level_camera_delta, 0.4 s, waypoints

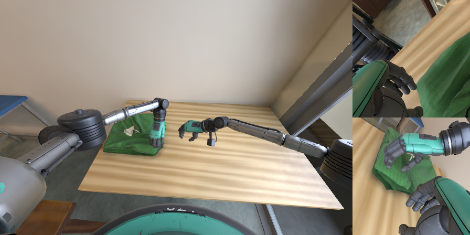R 55 541 364, -19 98 7, -91 -20 35, 31, tips 15 24 124, 21 70 125, 4 70 125, -13 71 122, -28 72 109. L -113 572 364, 1 100 3, 22 -4 97, 29, tips 15 -25 125, 21 -69 125, 4 -69 125, -12 -69 121, -28 -71 109. Base. Head 3 46. Camera 1466, 0 72 69, 100 0 0

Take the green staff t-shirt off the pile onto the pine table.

R500500500500500500501t500499500m500500500r500500500l500500500 L498537505497500501499t500500500i500500500m500500500r500500500l500500500
